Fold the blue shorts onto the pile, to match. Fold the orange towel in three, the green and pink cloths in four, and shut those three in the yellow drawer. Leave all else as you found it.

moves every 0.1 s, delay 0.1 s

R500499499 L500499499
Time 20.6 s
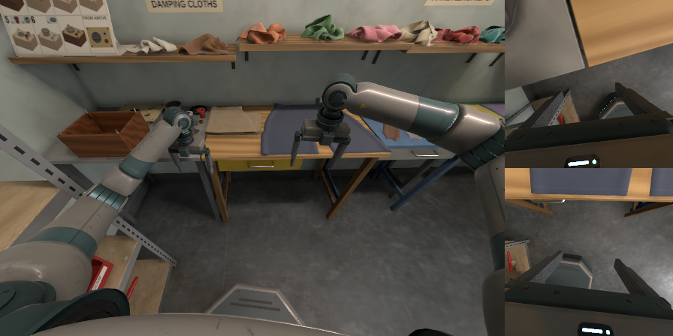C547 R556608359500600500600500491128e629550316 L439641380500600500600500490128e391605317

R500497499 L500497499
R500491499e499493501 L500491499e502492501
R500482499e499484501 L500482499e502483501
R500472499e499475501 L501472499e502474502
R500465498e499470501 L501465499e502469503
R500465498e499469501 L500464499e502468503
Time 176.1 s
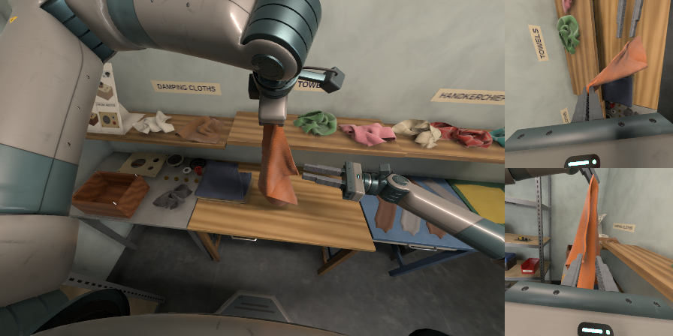C547 R545604349405505530530500595032e657590258 L515555357507574566493567426003e431505341

hold
hold
hold
hold
hold
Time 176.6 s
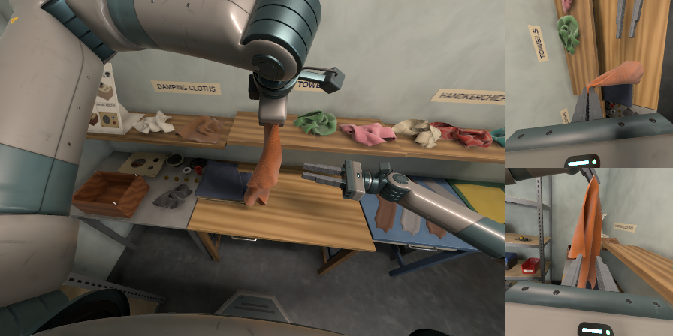C547 R545603349405505530530500595032e657589259 L515556357507575566493567426003e431505341

hold
hold
hold
hold
R498499499
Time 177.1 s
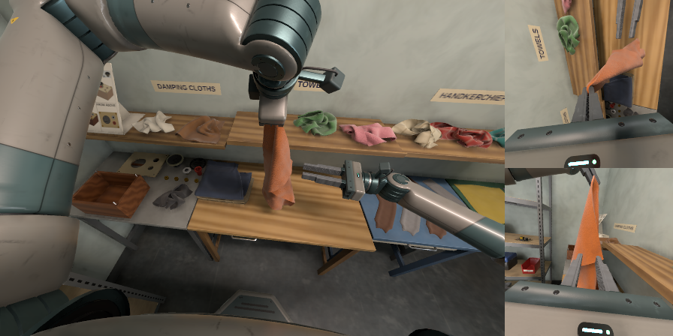C547 R545603349405505530530500595032e657589259 L515556357507575566493567426003e431505341

R497499499
R496499499
hold
hold
hold
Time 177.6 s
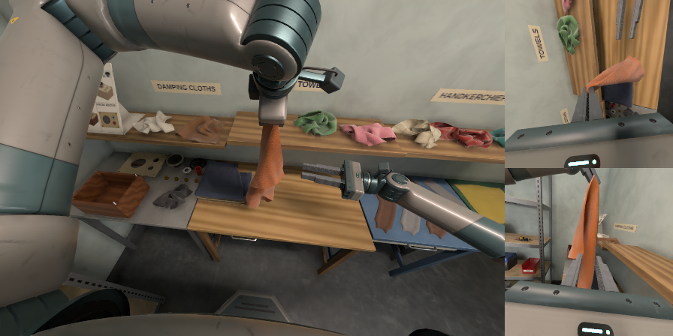C547 R544603349405505530530500595032e657589259 L515556357507575566493567426003e431505341

hold
hold
hold
hold
hold
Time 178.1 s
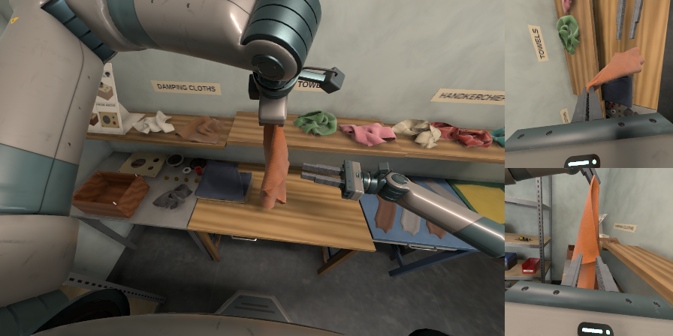C547 R544603349405505530530500595032e657589259 L515556357507575566493567426003e431505341

hold
hold
hold
hold
hold
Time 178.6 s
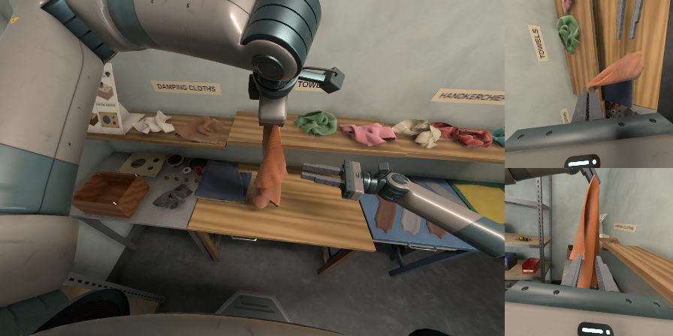C547 R544603349405505530530500595032e657589259 L515556357507575566493567426003e431505341

hold
hold
hold
hold
hold
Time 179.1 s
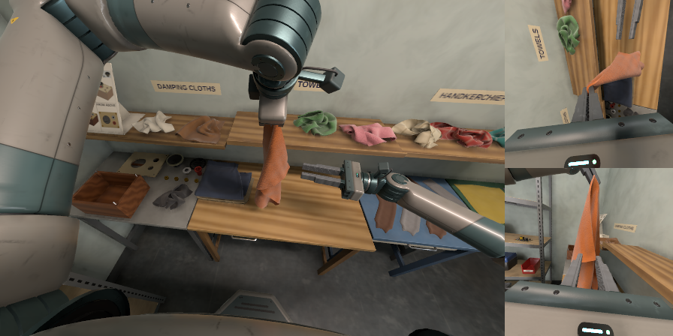C547 R544603349405505530530500595032e657589259 L515556357507575566493567426003e431505341

hold
hold
hold
hold
hold
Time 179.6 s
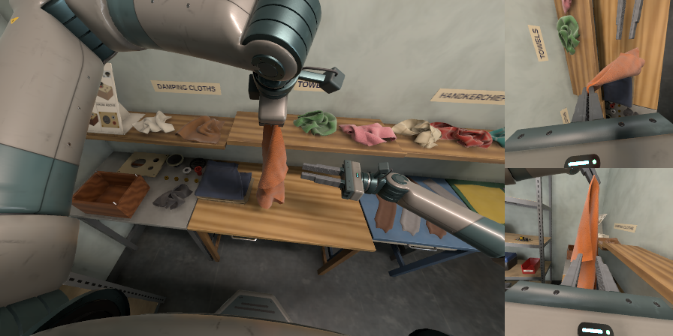C547 R544603349405505530530500595032e657589259 L515556357507575566493567426003e431505341

hold
hold
hold
hold
hold
